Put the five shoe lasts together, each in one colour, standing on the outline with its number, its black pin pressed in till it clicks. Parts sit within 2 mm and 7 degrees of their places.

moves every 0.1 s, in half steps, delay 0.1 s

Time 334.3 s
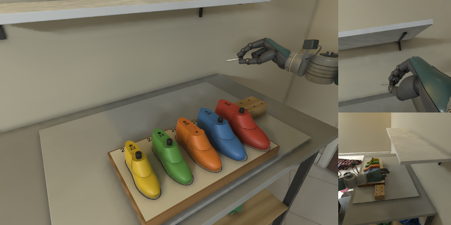C532 R558558414414542527499444583006t515536624i524556626m506558625r490542556l478542551e666554332

R430476470494500485500
R430480464494498483500
R429484457495498479500
R430490452493496477500
R433496448494496475500
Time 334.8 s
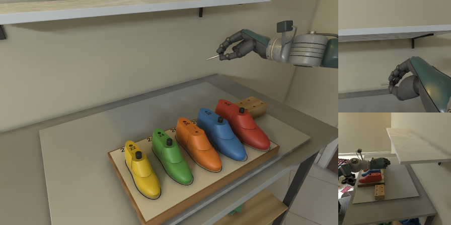C532 R540553406421557524490450586006t515536624i524556626m506558625r490542556l478542551e658543346

R436502442494494473500
R440504439494494471500
R445508435494494469500
R451510434497492467500
R457514433497492465500
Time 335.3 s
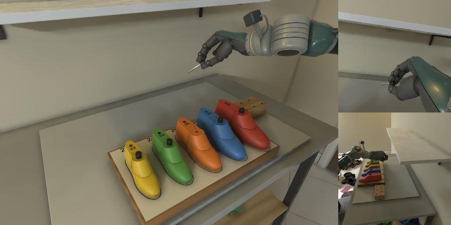C532 R524555391438577516474460588006t515536624i524556626m506558625r490542556l478542551e642541361

R463516434499492464500
R467518435499492464500
R473518435499490464500
R481518439501490464500
R486518441503490464500
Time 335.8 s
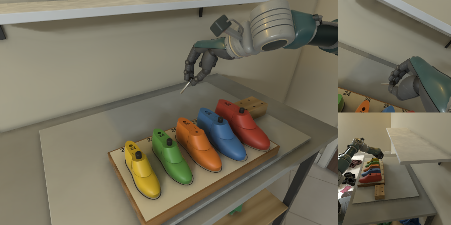C532 R515560374466593511456473586006t515536624i524556626m506558625r490542556l478542551e621537372

R490518444503490464500
R494518447503490466500
R499516451505490466500i500496499r500501499
R502514456507492469500
R506510460506492471500
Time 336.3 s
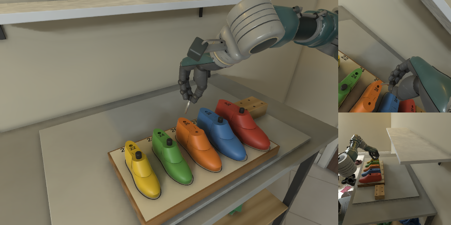C532 R514566360496599513442488580006t515536624i524556626m506558625r490542556l478542551e601531377

R507510463506490471500e452474495
R507510467506492473500t501504499i499498499m500498499r500500501e462464495
R506506473505492479500l500500501e471462490
R505502482504496486500r500500502e485474494
R503500492i499497499l501499501
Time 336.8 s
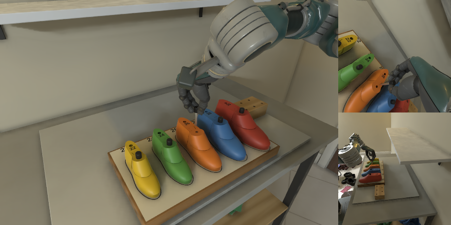C532 R517568352520596519434499575007t515535624i524557626m506558625r490543556l478542552e589523376

hold
hold
hold
hold
R499500496
R499500494
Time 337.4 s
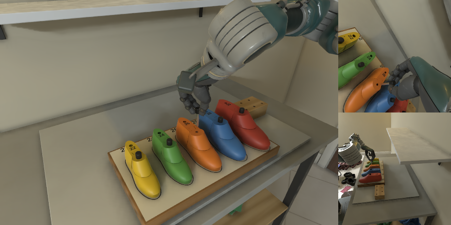C532 R517568351522596520434500575007t515535624i524557626m506558625r490543558l479541553e588521375

hold
hold
hold
R500506498
R501512496e508496501
R501512496e508490499
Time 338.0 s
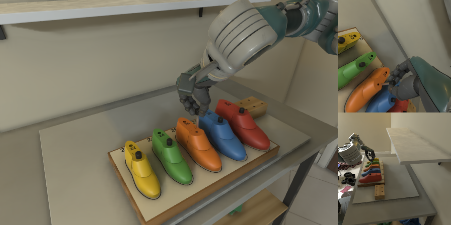C532 R517570351522596520433500575007t515535624i524557626m506558625r490543558l479541553e588522375

R501506496e505488497
Re504494499
hold
R500500498
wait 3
R498502498
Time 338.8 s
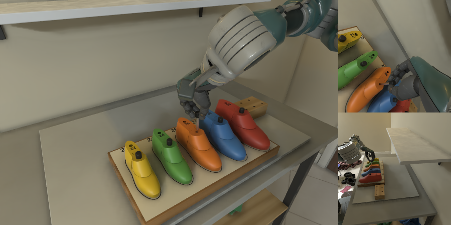C532 R517571351522596520433500575007t515535624i524557626m506558625r490543558l479541553e588519375

R498506498
hold
hold
hold
R501502496
R501504496
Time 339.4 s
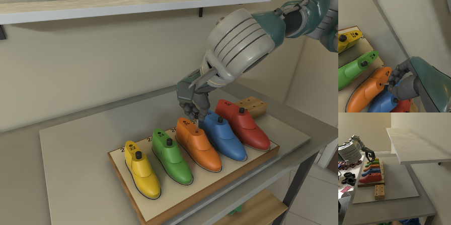C532 R517572351522596520434500575007t515535624i524557626m506558625r490543558l479541553e588520375

hold
hold
hold
R498502498
R498506498
hold
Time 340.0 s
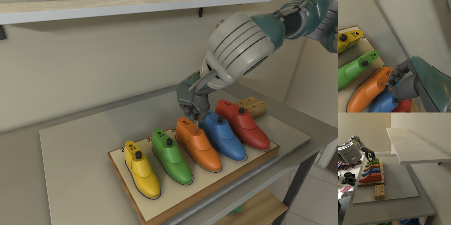C532 R517573351522596520433500575007t515535624i524557626m506558625r490543558l479541553e588520375

hold
hold
R501502496t500505498
R501504496
R500506498
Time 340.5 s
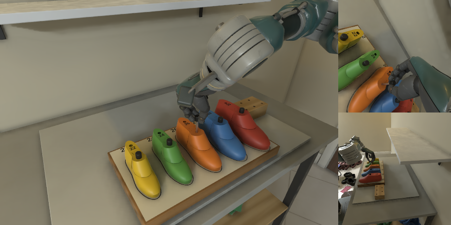C532 R517574351522596520433500575007t515535624i524557626m506558625r490543558l479541553e587521375

R500506498
hold
hold
hold
R501504496
R501510496
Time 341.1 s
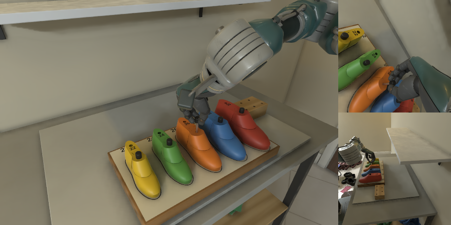C532 R517575351522596520434500575007t515535624i524557626m506558625r490543558l479541553e587521375

R500514498
R498512498
hold
Rt501506499
Ri499496499m499497499r500500499
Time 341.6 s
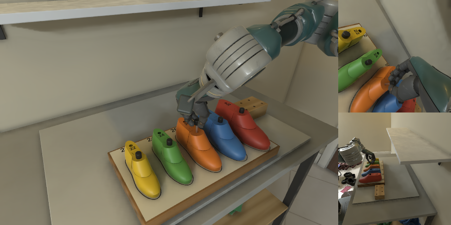C532 R517577351522596520434500575007t514536624i524557626m506558625r490543558l479541553e587523376

Rt501507498l500501499
Rr500500498
R503502496r500501499l500501499
R503500496r500501499
hold
hold
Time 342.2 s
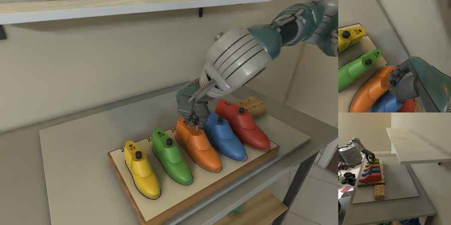C532 R517577351522596520434500575006t514536624i524556626m505558625r490543556l478542551e587523376

Rt501503499i500498499m500498499
Rt499500500i500499500m500499500
Rt500499500i500501500m500501500
R500500498t500499500i500502500m500502500
Rt500498500i500503500m500503500
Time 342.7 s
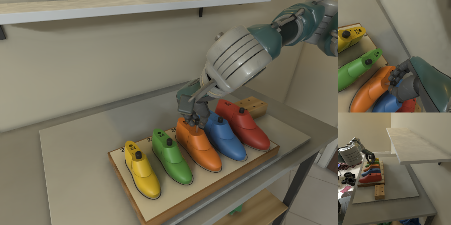C532 R517577351522596520434500575009t514534624i524557626m505559625r490543556l478542551e587523376

Rt500497500i500503500m500503500
Rt501494500i500509500m500506500r500498503l501498502
Rr500499503l500499502
Ri500505499m501504500r500498506l500498505
Ri499501500r500500504
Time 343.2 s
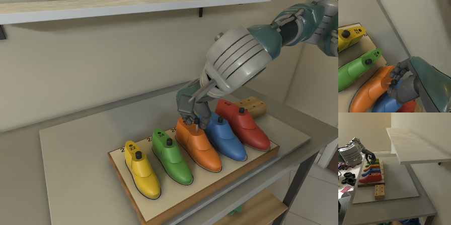C532 R517577351522596520434500575022t515529624i524566626m505565625r490542559l478541553e587523376

Rr500500504
Rr500500502l501500502
Rr500500502
Rr500500502l500500502
Rl500500502
R500494498r500499501
R500484498r500499501
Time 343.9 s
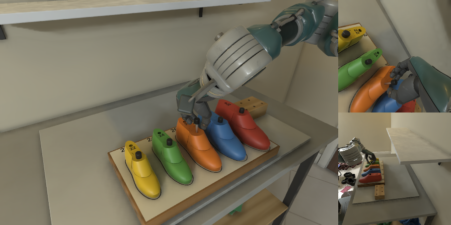C532 R517577351522596520433500575024t515528624i523567626m506566625r490541565l478539559e587523376

R498474498498500502500
R498470500495498505500
R497472506490496511500
R495480509484494516500e556510502
R494488513481492519500
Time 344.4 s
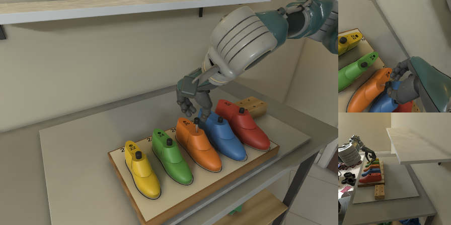C532 R517571352518597516432500574024t515528624i523566626m506566625r490540566l478539560e592522375

R494496515481492519500
R492502511483492518500
R493502507488494514500
R497500504493498509500
hold
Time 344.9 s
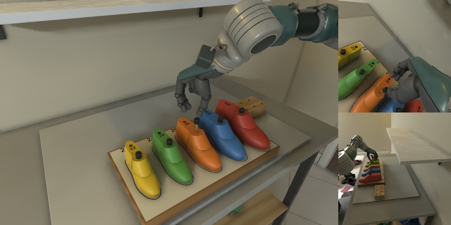C532 R514570355501600501427500569024t515528624i523566626m506566625r490540566l478539560e606528376

hold
hold
R499520496500500498500
R497538493
R499540496
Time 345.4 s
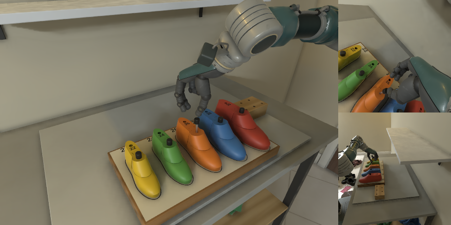C532 R514572355500600500427500569024t515528624i523566626m506566625r490540566l478539560e607529376

R501538496t501499501
R500540498t502500501
R498544500
R500538498
R500540498t503503501e504512501
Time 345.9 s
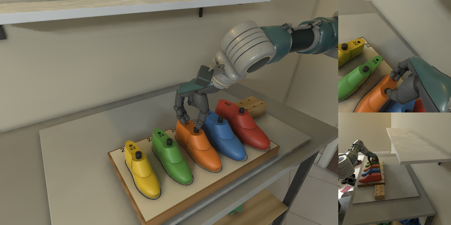C532 R514579355500600499427501569027t513525624i523566626m506566625r490540566l478539560e606533376

R500540500t504503501
R500540502t505503501
hold
Rt506503501
R500538502502500500500t507499501i500504499m500504500
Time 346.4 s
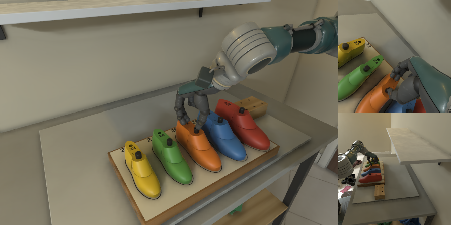C532 R514580354500600499427501569025t512526624i523566626m506566625r490540566l478539560e606532376

R500528502t507492501i500509499m500509500
R500514502t508484501i500514500m500514500
R498492500t508476501i500516501m500516501
R501468494t507469499i500517500m500517500
R506442485t501476498i500516500m500516500
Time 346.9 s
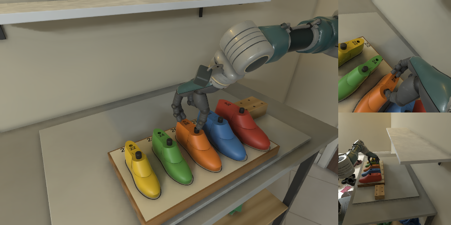C532 R514579355501600499427502569052t518514625i523581626m506581625r490540566l478539560e606532376

R516428476t495492500
R526420457t494501501e512456490
R537416443t496504501
R542416435
R539424437
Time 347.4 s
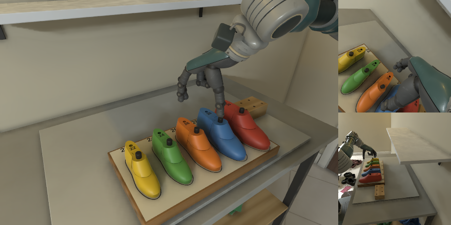C532 R519561347500600500427500569087t515495625i523597626m506597625r490540566l478539560e607522374

R529444452t500501500
R519466468
R508484485
R501494492498500500500
hold
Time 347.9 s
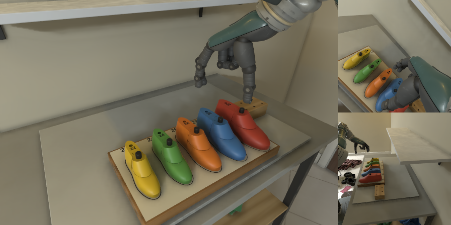C532 R526548337500600501427500569085t515497625i523597626m506597625r490540566l478539560e607514371

hold
R502496500500494500500t500501500i500498500m500497500
R504496503500486498500t500504500i500496500m500495500
R509508509502476498500i500496500m500495500
R510522514502466498500t500503500i500496500m500495500
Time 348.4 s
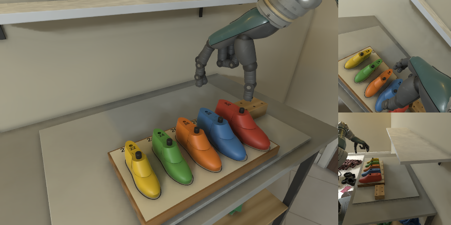C532 R526547337501600500424501565081t515499625i523595626m506594625r490540566l478539560e609515371

R514534518503458496500t500503500i500496500m500496500
R516540518505452497500t500503500i500496500e564552491
R516544518505450497500t500503500e566550487
R518546517505448497500t500501500i500499500m500498500e565548483
R520548517506448499500t500507500i500497500m500496500r500500498l501500498
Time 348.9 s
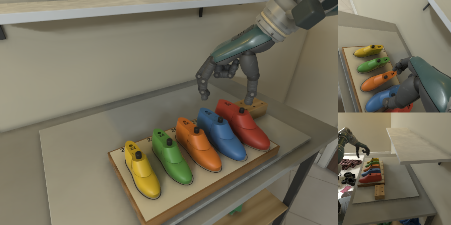C532 R530556343503600503405502531070t515504625i523589626m506589625r490540566l478539560e623528370

R522550515508450501500t500499500i501500500m500499500r499500500l501500500
R525552512508450501500t500505500i500497500m500498500r500500499l500500499
R525554510508452501500t500498500i500501500m500502500r500500501l500500501
R525556508508452503500
R525554508508454503500
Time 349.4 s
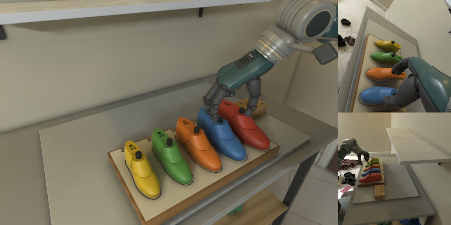C532 R536570347500599510401502485064t515508625i523587626m506586625r490540565l479539559e637539364

R525550508508458503500
R521548507505462505500
R516542504504472503500
R510534501504482503500
R504520499
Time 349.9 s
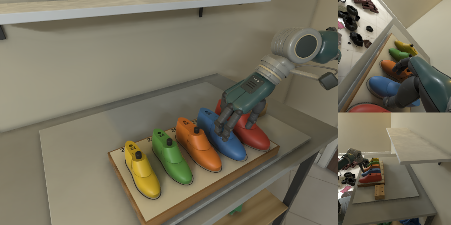C532 R542583349492599514413500451068t515505625i524588626m506588625r490540566l479539560e646543358

hold
hold
hold
R499512496500498498500
R497524495
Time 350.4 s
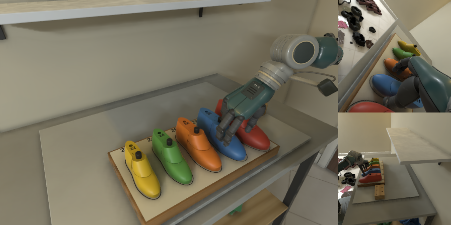C532 R542586350491599515415500448068t515505625i524588626m506588625r490540566l479539560e647543357

R496530497
R498530498502500500500
R500528498
R501522496
R501516496
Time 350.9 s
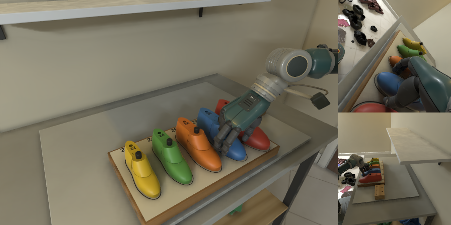C532 R542594350492599515415501447068t515505625i524588626m506588625r490540566l479539560e646544358

R501510496
hold
R498500498m500501500
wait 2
Rt500501500i500498500m500497500
Rt500503500i500496500m500495500
Ri500496500m500495500
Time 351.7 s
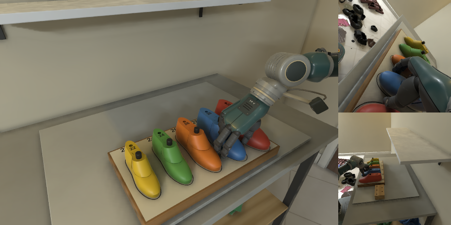C532 R542596349491599515415501447067t515505625i523588626m506587625r490540566l479539560e646544358

Rt500503500i500496500m500495500
Rt500503500i500496500m500495500
Ri500495500m500495500
Rt500503500i500495500m500501500
Rt500503500i500495500m500502500
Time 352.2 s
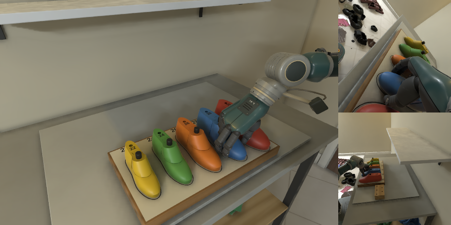C532 R542596349491599515415501447056t515510625i523581626m507580626r490540566l479539560e646544358

Rt500503500i500495500
Rt500504500i500498500
Rt500504500i500501500
Rt500504500i500501500
Rt500502499i500498499m500498499
Rt500509499i500494499m500495499r500500498l500500499
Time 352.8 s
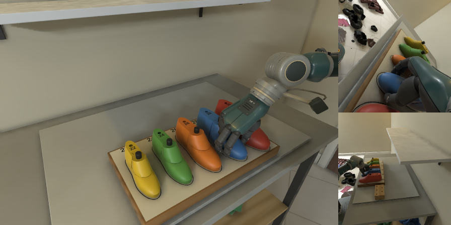C532 R542596349492599515415501447049t515515625i524577626m507582626r490540566l479539560e646544358

Rt500515498i499491499m500492499r500500497l500500497
Rt501517497i499491499m500493499r500500497l501500497
Rt501518497i499489499m499492499r500500497
Rr500500497l501501498
Ri499489498r500500497l501500498
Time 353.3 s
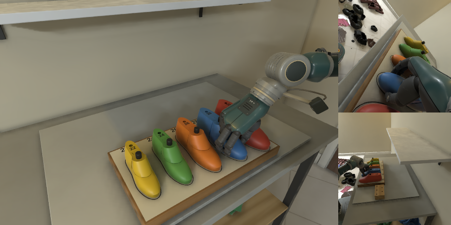C532 R542596349491599515415501447045t515517624i524575626m506578625r490540562l479539556e646544358

Rm500493498r500500497l500500498
Rr500501497l500500498
hold
Rr500501498l500501498
hold
R498500498500502500500
R497500495500506500500r499501499l500501499
hold
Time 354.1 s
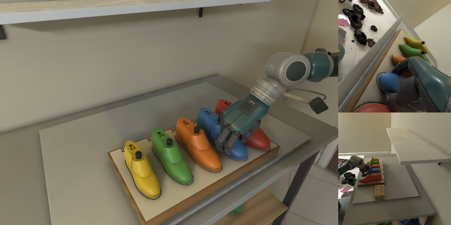C532 R542596349492599515415501448045t515516625i524574625m506578625r490541557l478541552e646544358

hold
Rr500501499
hold
Rt501514498i499493499m500495499
Rt500505500i500497500m500498500
Rt500499500i500501500m500501500r500499500
Rt500499500i500501500m500501500
Rt500499500i500502500m500502500
Rt500498500i500502500m500502500
Rt500495500i500507500m500505500r500500502l500499501
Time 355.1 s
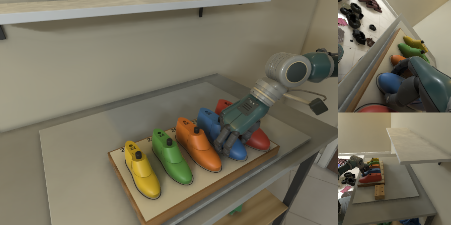C532 R542596349492599515414501449049t515514625i524577626m506580625r490542556l478542551e646544358

Rt500494500i500508500m500506500r500498503
Rt500496500m500503500r500499506l501498505
Rr500499504l501499504
R500498498
Rr500500502l500500502
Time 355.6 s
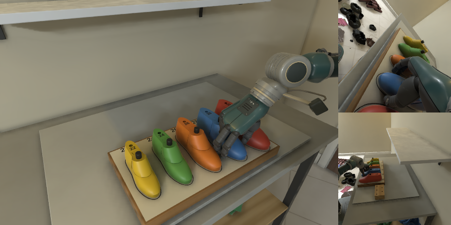C532 R542596349492599515414501449061t515508625i524585626m506585625r490540562l479540556e646544358

Rr500500502
Rr500500502l500500502
Rr500500502
R498496498r500500502l500500502
R500482498
R502464498t500501500l501500501
R513448506498502500500
R524436514496506499500
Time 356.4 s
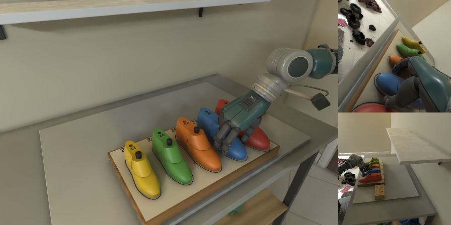C532 R542592350492599515414501449061t515508625i524585626m506585625r490540566l478539559e646544357

R542428528494510497500
R557426539493512495500
R566426546491514495500
R568426548489516494500
R570426548489516494500
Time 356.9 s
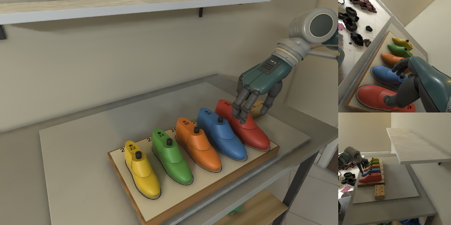C532 R554574358496599510409500458061t515509625i524585626m506585625r490540566l479539559e654543349

R570428548490514497500e516506484
R562436543490512497500e509506491
R551446536493512495500e502502498
R535462525495508495500e500498502
R522476515496506497500e500500502
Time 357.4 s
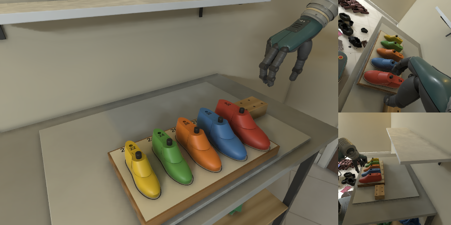C532 R572556370499600501405500470061t515509625i524585626m506585625r490540566l479539559e658543345

R509488507e500502500
R502496500e500500500
Re502500500
hold
hold
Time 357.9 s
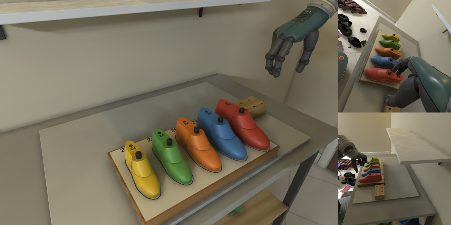C532 R575553373500600499404500472061t515509625i524585626m506585625r490540566l479539559e657543346

hold
hold
hold
hold
hold
